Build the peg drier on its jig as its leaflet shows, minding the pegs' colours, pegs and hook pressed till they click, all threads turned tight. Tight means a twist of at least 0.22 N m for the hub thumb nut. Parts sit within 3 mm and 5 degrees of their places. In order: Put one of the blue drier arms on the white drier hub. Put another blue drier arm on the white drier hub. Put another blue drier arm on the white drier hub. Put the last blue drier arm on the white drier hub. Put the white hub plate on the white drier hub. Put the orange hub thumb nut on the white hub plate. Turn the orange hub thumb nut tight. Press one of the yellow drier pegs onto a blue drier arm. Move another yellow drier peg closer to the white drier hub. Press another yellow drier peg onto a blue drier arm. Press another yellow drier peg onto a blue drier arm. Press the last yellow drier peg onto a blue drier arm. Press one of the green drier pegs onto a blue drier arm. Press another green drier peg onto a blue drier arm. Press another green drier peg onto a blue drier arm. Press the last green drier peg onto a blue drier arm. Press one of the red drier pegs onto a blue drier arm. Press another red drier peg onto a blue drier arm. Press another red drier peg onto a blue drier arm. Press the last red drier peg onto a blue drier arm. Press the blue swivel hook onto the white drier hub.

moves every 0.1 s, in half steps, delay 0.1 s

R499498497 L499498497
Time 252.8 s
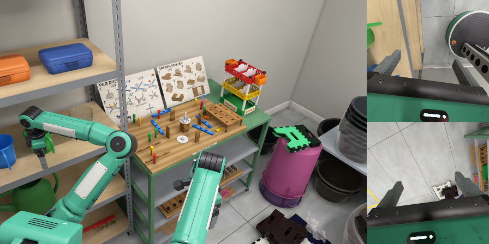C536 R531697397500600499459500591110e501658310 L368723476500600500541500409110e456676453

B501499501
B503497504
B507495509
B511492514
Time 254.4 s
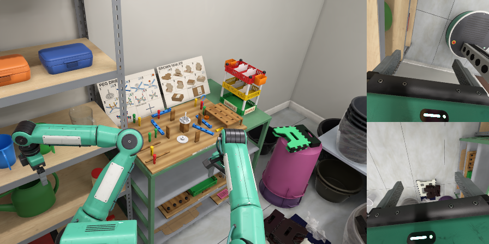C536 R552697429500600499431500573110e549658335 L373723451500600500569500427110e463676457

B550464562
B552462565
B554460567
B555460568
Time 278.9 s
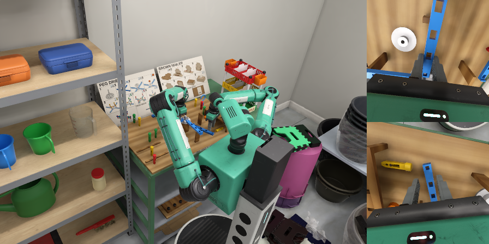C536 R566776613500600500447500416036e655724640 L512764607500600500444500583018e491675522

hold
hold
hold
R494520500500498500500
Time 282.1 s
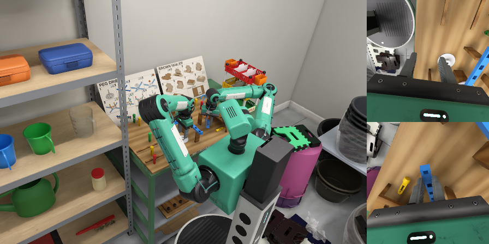C536 R561773615500600501401500512018e650718640 L519753563500600500444500583046e483657485

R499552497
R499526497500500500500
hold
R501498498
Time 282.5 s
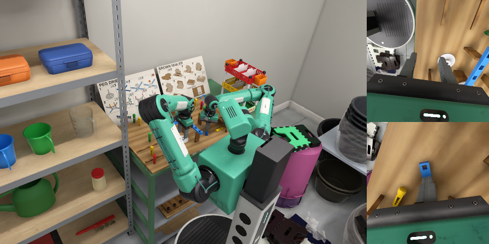C536 R560783615500600500401500514000e649722641 L519753563500600500444500583046e483657485

hold
R499498497500500500534
R499498497
hold
hold
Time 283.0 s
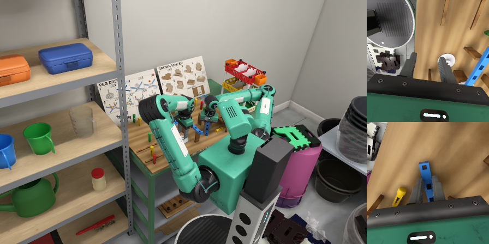C536 R560783615500600500401500514034e649722641 L518753563500600500444500583046e483657485

R501500496
R501506492
R500510489500498500500
R499510491
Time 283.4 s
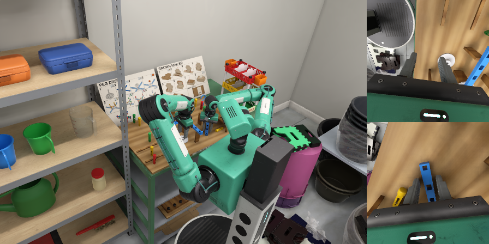C536 R560783615500600500401500514034e649722641 L519753563500600500444500583046e483657485

R500508496
hold
hold
R501498496500500500466
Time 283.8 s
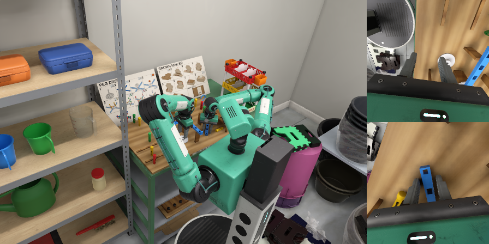C536 R560785614500600500401500513034e649723641 L519753563500600500444500583046e483657485

hold
hold
hold
hold
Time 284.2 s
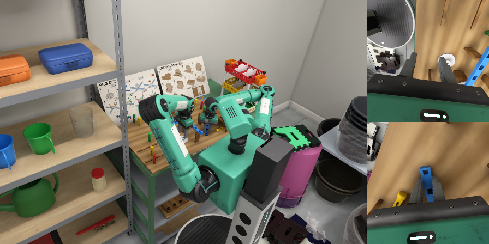C536 R561785614500600500401500513018e649723641 L519753563500600500444500583046e483657485

R500494500500502500500
R501490503
R500490504502502501500
R500492504
hold
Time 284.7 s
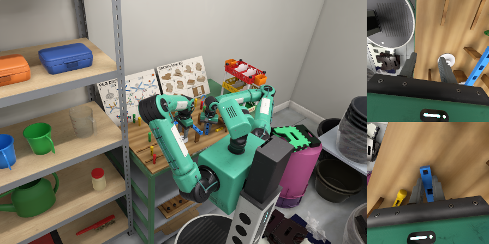C536 R561784615500600500401500515018e650723641 L519753563500600500444500583046e483657485

R500496500500500500500
R501498498
hold
hold
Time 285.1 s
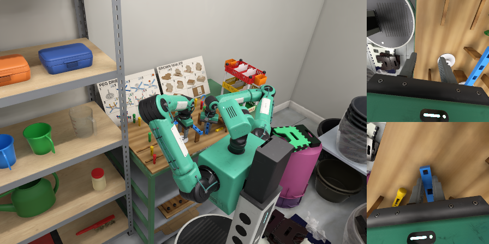C536 R561784615500600500401500515018e650723641 L519753563500600500444500583046e483657485

hold
R504500506500506500500
R511500517500510500500
R514500529500514500500
R513498537500514500500
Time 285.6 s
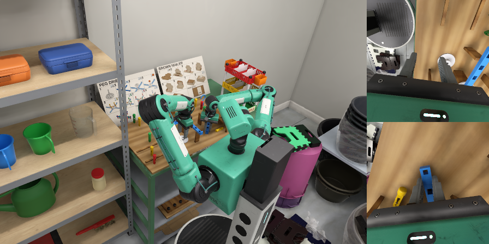C536 R562784617500600500402500519018e652724641 L518753563500600500444500583046e483657485

R507498533500510500500
R501498524
R498498510501494498500
R496498499500486500500
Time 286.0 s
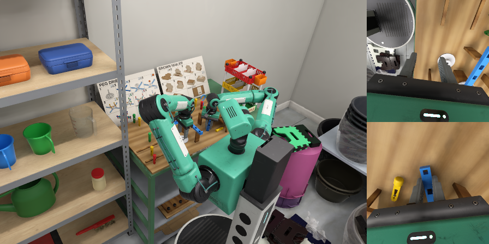C536 R563784624500600500403500526018e655725640 L519753563500600500444500583046e483657485

R492498493502480501500
R490498494502474501500e486490503
R490496494500470500500
R489496496500472500500
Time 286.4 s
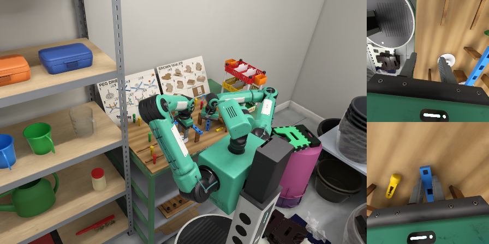C536 R562784624500600500401500511018e654725640 L519753563500600500444500583046e483657485

R491498496500472500500
R490498498500472500500
R492498499500478500500
R494498498502484501500
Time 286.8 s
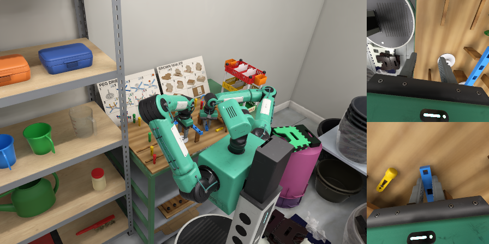C536 R560784624500600500401500490018e651724641 L519753563500600500444500583046e483657485

hold
R500498496500498500500
hold
R501496496
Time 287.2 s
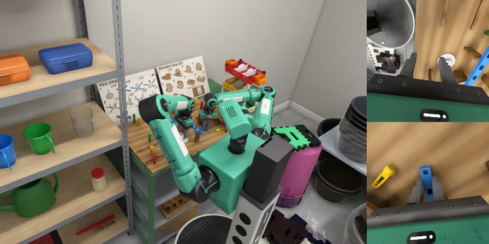C536 R559784624500600500402500483018e651724641 L519753563500600500444500583046e483657485

hold
hold
R501478498
R499452497
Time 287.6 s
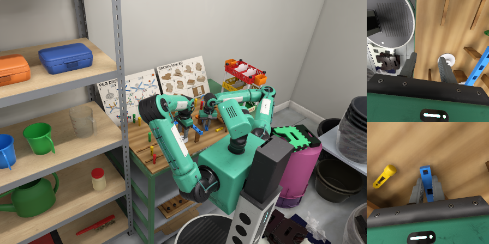C536 R559783624500600500402500483018e651724641 L519753563500600500444500583046e483657485

R499426497
R500412496e496466494
R497412497501498498500e491462495
R488424498501496498500e484466498
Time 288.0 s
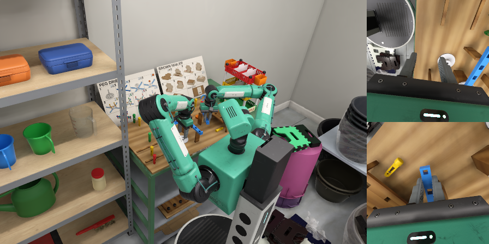C536 R559766624500600500402500482018e650717640 L519753563500600500444500583046e483657485

R468440500500490500500
R444452500500484500500
R426458502501478498500
R413456503502474501500
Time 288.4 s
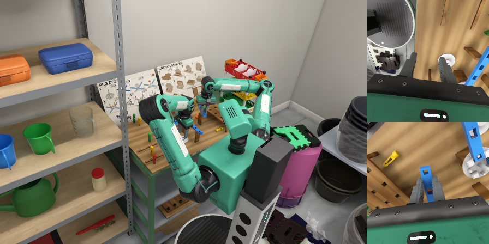C536 R550756624500600500404500474018e643712640 L519753563500600500444500583046e483657485

R411456502502474501500
R411456502502474501500e411468498
R411464504502474501500e410472493
R413476503502476501500e415484493
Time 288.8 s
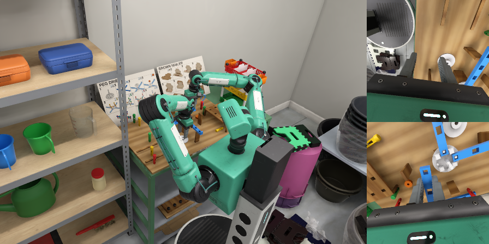C536 R531747626500600500411500455018e624705641 L519753563500600500444500583046e484657486

R431498501502480501500e431496495
R451516500501486503500
R470542501499492502500
R485560501500496500500
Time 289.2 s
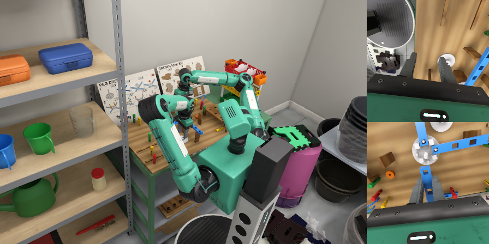C536 R516749626500600500418500443018e608705640 L518753563500600500444500583046e484657486

R494560500
R499544497
R501522496
hold
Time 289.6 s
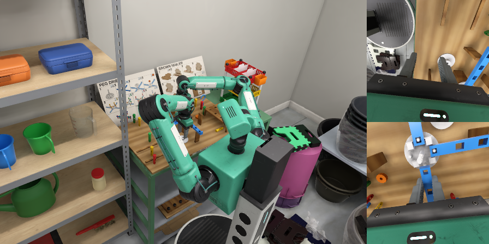C536 R516759627500600500418500443018e607709642 L518753563500600500444500583046e484657485

R501498498500498500500
hold
hold
R505500493500502500500
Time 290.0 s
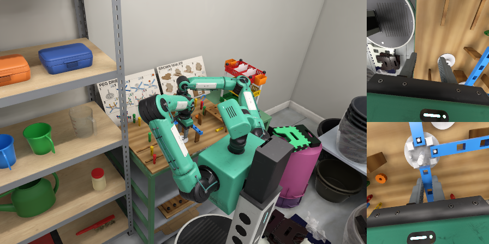C536 R516760627500600500419500442018e607709642 L518753563500600500444500583046e484657485

R506504490500504500500
R505506493
R501506498
R498510499
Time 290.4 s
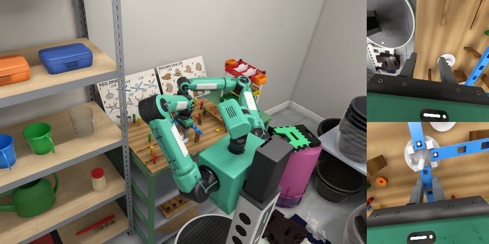C536 R517761626500600500418500443018e608710642 L519753563500600500444500583046e484657485

R499514497e498500499
R501512496
R501506496
R501504498
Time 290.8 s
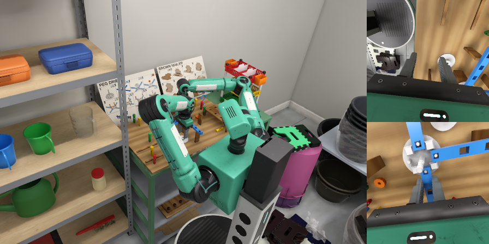C536 R516764626500600500418500443018e608710642 L518753563500600500444500583046e484657485

hold
hold
R501498498502500501515
hold
hold
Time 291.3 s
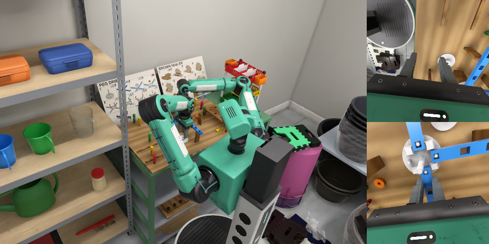C536 R516764626500600501418500443018e608710642 L518753563500600500444500583046e484657485

hold
hold
hold
R499486497500502500503
